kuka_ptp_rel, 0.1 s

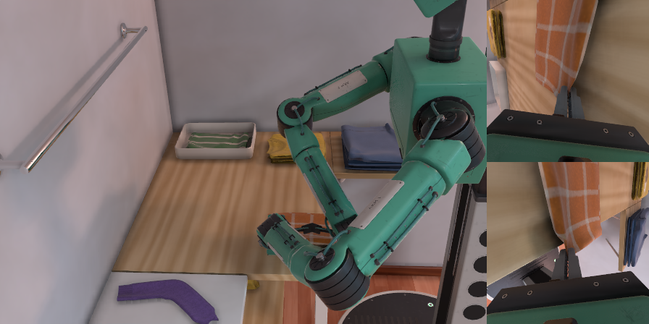R joints 75 -23 -125 89 95 -102 117, 274 65 804, 0 -71 -71, 0 -71 71, 3. L joints 61 46 -99 107 91 -30 -133, 470 65 803, 0 -71 -71, 1 71 -71, 4. Torso joints 677. Base. Camera 390 1287 1807, 12 -85 -51, -99 -10 -6

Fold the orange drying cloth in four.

R: GRIP(1.3)
L: PTP_REL {A1 0.01, A2 -0.10, A3 0.02, A4 -0.06, A5 -0.04, A6 -0.02, A7 0.08}
L: GRIP(0.9)
